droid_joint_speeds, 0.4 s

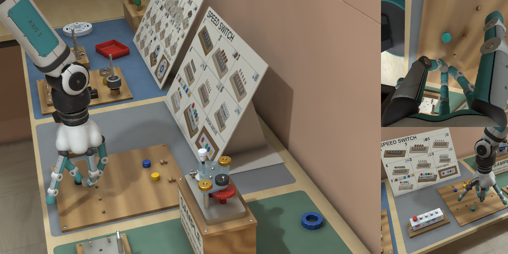R joints -21 35 119 -1 26 60, 479 159 855, 0 -1 -100, 78 -63 0, 16, tips 0 -15 147, 103 -33 138, 8 12 147, -10 14 146, -101 -33 139. Torso joints 720. Camera 334 -1027 1642, 28 82 -50, 93 -35 -6

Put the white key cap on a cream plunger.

[-0.44, 0.13, -0.43, 0.01, 0.30, -0.74, 1.00, 0.000, 0.002, -0.002, -0.022, 0.006, 0.012, -0.002, -0.002, -0.002, 0.003, -0.003, -0.003, 0.004, 0.001, 0.002, 0.000]
